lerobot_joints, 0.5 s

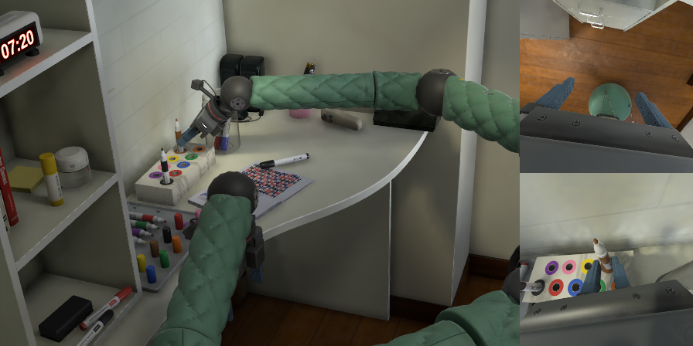R joints 80 47 -77 76 66 -46 21, 1084 -374 837, 74 18 -65, 23 -97 -1, 21. L joints 88 53 -79 126 93 -98 73, 614 187 865, 0 0 -100, 0 -100 0, 110. Torso joints 468. Base. Camera 9 1191 1768, 42 -77 -49, -89 -45 -7
{"right_j1.pos": 80.1, "right_j2.pos": 46.7, "right_j3.pos": -77.3, "right_j4.pos": 75.7, "right_j5.pos": 66.4, "right_j6.pos": -45.5, "right_j7.pos": 20.9, "right_grip.pos": 19, "left_j1.pos": 87.6, "left_j2.pos": 52.6, "left_j3.pos": -79.4, "left_j4.pos": 126.0, "left_j5.pos": 93.5, "left_j6.pos": -97.8, "left_j7.pos": 73.5, "left_grip.pos": 100, "t1.pos": 467.6, "forward.pos": 0.0, "left.pos": 0.0, "turn_left.pos": 0.0}

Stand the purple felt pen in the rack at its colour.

{"right_j1.pos": 85.0, "right_j2.pos": 51.3, "right_j3.pos": -82.6, "right_j4.pos": 87.2, "right_j5.pos": 63.9, "right_j6.pos": -49.3, "right_j7.pos": 6.2, "right_grip.pos": 19, "left_j1.pos": 87.8, "left_j2.pos": 52.6, "left_j3.pos": -79.3, "left_j4.pos": 125.9, "left_j5.pos": 93.7, "left_j6.pos": -98.0, "left_j7.pos": 73.5, "left_grip.pos": 100, "t1.pos": 464.6, "forward.pos": 0.0, "left.pos": 0.0, "turn_left.pos": 0.0}
